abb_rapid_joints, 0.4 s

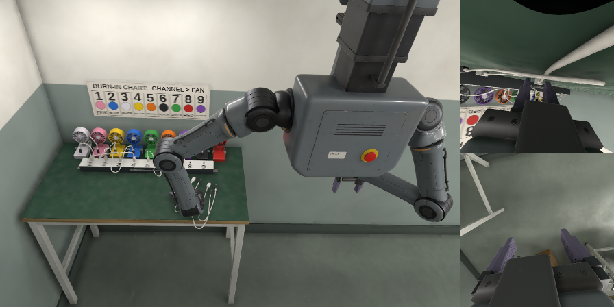R joints -25 26 -33 127 71 -96 -30, 219 -235 126, 0 0 -100, 0 -100 0, 94. L joints 9 59 -95 80 58 -43 -87, 297 535 20, 68 48 -55, -58 82 0, 28. Torso joints 599. Base. Camera -762 420 1133, 77 -9 -63, -7 -100 7
T_ROB_R: MoveAbsJ [-24.7,25.7,-32.7,126.8,70.5,-96.4,-30.1], vmax, fine, tool0;
T_ROB_R: g_MoveTo 94.0;
T_ROB_L: MoveAbsJ [8.7,59.3,-94.9,79.8,58.1,-43.4,-87.1], vmax, fine, tool0;
T_ROB_L: g_MoveTo 27.8;
Set_torso [598.8];
Set_base [0.0,0.0,0.0];

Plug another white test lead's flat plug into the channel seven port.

T_ROB_L: MoveAbsJ [8.7,59.3,-94.9,79.8,58.1,-43.3,-87.1], vmax, fine, tool0;
T_ROB_L: g_MoveTo 0.0;
